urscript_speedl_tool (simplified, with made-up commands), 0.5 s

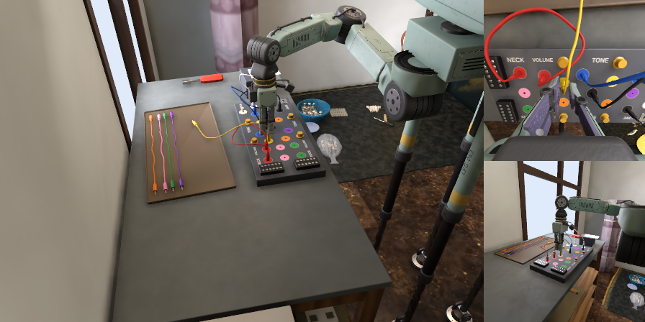R 41 649 964, 1 100 0, -16 0 99, 15. Base. Camera 728, -3 63 78, 100 5 0

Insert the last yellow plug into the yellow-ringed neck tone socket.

speedl(in_tool([-0.037, 0.021, -0.105, -0.01, 0.02, 0.00]), a=5)
rq_move(223)
set_base([0.000, 0.000, 0.000])
